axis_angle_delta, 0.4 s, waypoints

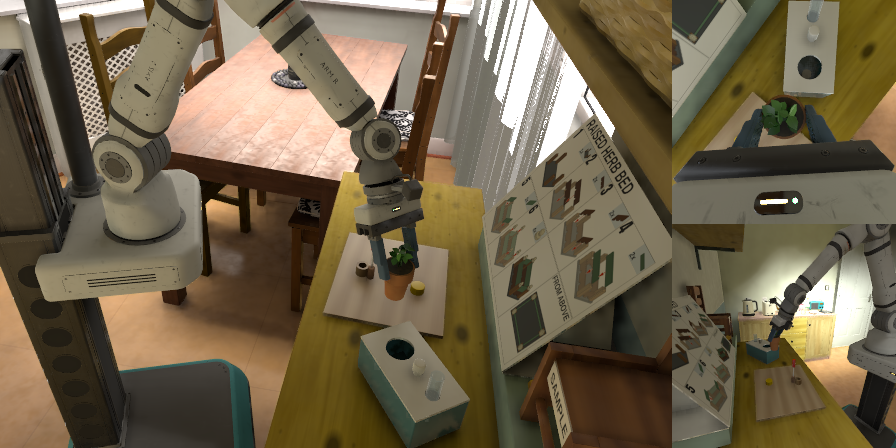R 514 -302 169, 17 -43 -89, -93 -36 0, 54. Camera 226 -959 761, 20 79 -58, 98 -21 6

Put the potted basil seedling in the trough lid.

position: -1.8 -9.6 -0.2; rotation: -0.33 -0.01 0.94 2.0; gripper: 5.0
